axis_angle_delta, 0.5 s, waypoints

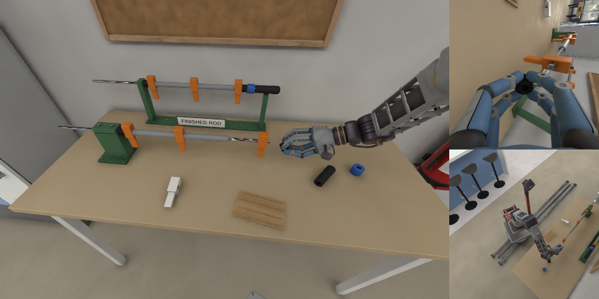R 826 277 109, -17 84 -52, -18 49 85, 3, tips 19 -8 145, 18 11 146, -18 12 145, -18 -12 146. Base. Head 30 44. Camera 292 230 561, 63 35 -69, 49 -87 0

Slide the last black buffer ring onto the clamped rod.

position: -2.4 2.1 2.6; rotation: 0.87 0.50 0.03 31.6; gripper: 0.0; thumb: -0.1 0.8 -0.3; index: 0.0 -1.5 -0.7; middle: 0.0 -1.5 -0.6; ring: 0.0 1.7 -0.7
base: 0.0 0.0 0.0
